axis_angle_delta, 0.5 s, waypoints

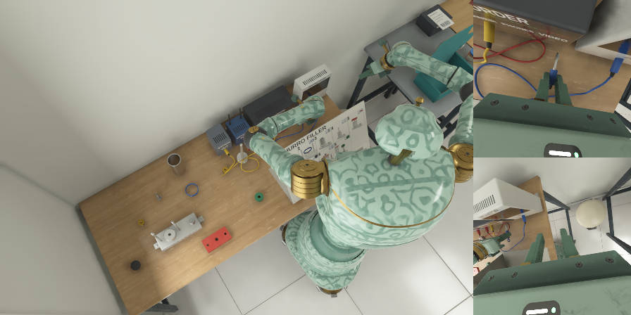R 569 -127 196, 20 41 -89, 42 -85 -30, 32. L 457 154 53, 23 13 -96, 45 -89 -1, 12. Base. Camera -342 442 1624, 38 1 -92, -9 -99 -5

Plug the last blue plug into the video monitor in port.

right position: 0.0 0.0 0.0
left position: 0.7 1.8 -0.6; rotation: -0.51 0.11 0.85 0.1; gripper: 0.0
base: 0.0 0.0 0.0
